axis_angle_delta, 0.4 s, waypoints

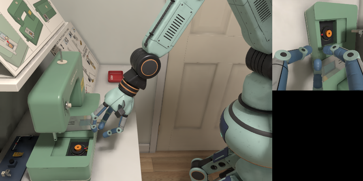R 462 320 113, 42 34 -84, 90 -29 33, 26, tips 0 -21 147, 18 10 146, -18 11 147. Base. Camera 226 794 576, 22 -83 -52, -96 -29 5

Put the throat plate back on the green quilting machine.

position: -1.0 -3.4 -0.1; rotation: 0.66 -0.24 -0.71 31.7; gripper: 2.6; thumb: 0.0 0.0 0.0; index: 0.0 0.0 0.0; middle: 0.0 0.0 -0.1
base: 0.0 0.0 0.0
